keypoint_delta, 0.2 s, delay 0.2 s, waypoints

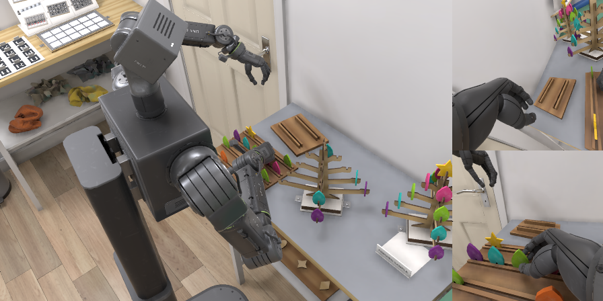R -36 1097 1138, -28 72 64, 87 -8 48, 14, tips 10 28 105, 18 54 106, 3 54 106, -10 61 102, -23 63 92. L -11 958 1341, 8 98 -19, -99 11 10, 14, tips 10 -28 104, 18 -55 105, 3 -54 105, -10 -61 102, -23 -63 92. Base. Camera 1139, -9 69 72, 99 13 0

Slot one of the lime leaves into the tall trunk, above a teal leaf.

R501501500509499505486501493t501507499i500494500m500492500l500500500 L500500500t500500500r500499500l500500500 B500500500
